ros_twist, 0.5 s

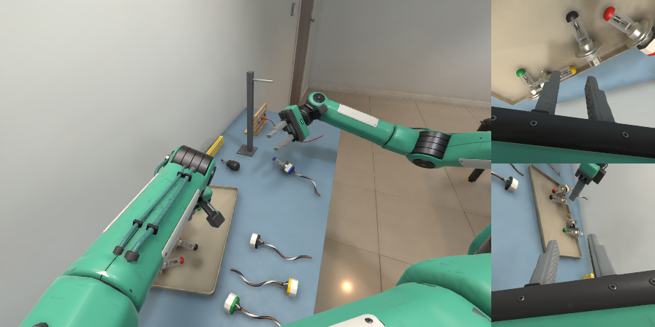R 622 196 970, -33 91 -25, 38 36 85, 36. L 507 522 889, 29 21 -93, -27 95 13, 31. Camera 102 514 1353, 73 -30 -62, -39 -92 -1

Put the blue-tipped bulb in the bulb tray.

right_twist: {linear: {x: 0.000, y: 0.000, z: 0.000}, angular: {x: 0.00, y: 0.00, z: 0.00}}
right_gripper: {position: 0.036}
left_twist: {linear: {x: 0.033, y: 0.001, z: 0.002}, angular: {x: 0.16, y: 0.02, z: -0.72}}
left_gripper: {position: 0.031}
